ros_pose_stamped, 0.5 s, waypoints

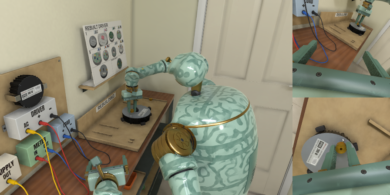R 537 -160 105, 1 0 -100, 58 82 1, 24. L 328 301 147, 63 -75 -19, -75 -66 10, 110. Base. Camera -96 767 677, 46 -79 -40, -86 -51 3
right_pose: {position: {x: 0.5370, y: -0.1599, z: 0.1047}, orientation: {x: 0.304, y: 0.953, z: 0.002, w: 0.004}}
right_gripper: {position: 0.0237}
left_pose: {position: {x: 0.3284, y: 0.3007, z: 0.1475}, orientation: {x: 0.714, y: -0.288, z: 0.564, w: 0.299}}
left_gripper: {position: 0.1100}
base: {forward: 0.0000, left: 0.0000, turn_left: 0.000}

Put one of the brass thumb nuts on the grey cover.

right_pose: {position: {x: 0.5380, y: -0.1539, z: 0.0800}, orientation: {x: 0.304, y: 0.953, z: 0.000, w: 0.002}}
right_gripper: {position: 0.0116}
left_pose: {position: {x: 0.3287, y: 0.3008, z: 0.1473}, orientation: {x: 0.714, y: -0.288, z: 0.564, w: 0.299}}
base: {forward: 0.0000, left: 0.0001, turn_left: 0.000}
